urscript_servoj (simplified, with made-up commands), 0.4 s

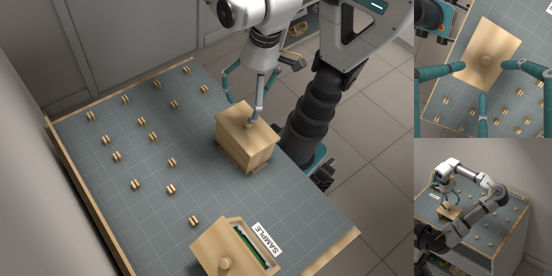R joints 115 35 -97 113 -72 89 -94, 403 -48 1043, 2 0 -100, 99 -17 2, 68, tips 0 -40 199, 35 20 199, -35 20 199. Torso joints 325. Base. Camera 839 218 1656, -40 -36 -84, -71 70 4
servoj([2.0096, 0.6181, -1.6879, 1.9749, -1.2626, 1.5469, -1.6345])
rq_move(156)
set_thumb([0.000, -0.040, 0.199])
set_index([0.035, 0.020, 0.199])
set_middle([-0.035, 0.020, 0.199])
set_torso([0.325])
set_base([0.000, 0.000, 0.0000])

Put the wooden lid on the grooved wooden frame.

servoj([2.0762, 0.8065, -1.6438, 2.0009, -1.2010, 1.6655, -1.7692])
rq_move(153)
set_thumb([0.000, -0.041, 0.199])
set_index([0.036, 0.021, 0.199])
set_middle([-0.036, 0.021, 0.199])
set_base([0.000, 0.000, 0.0001])
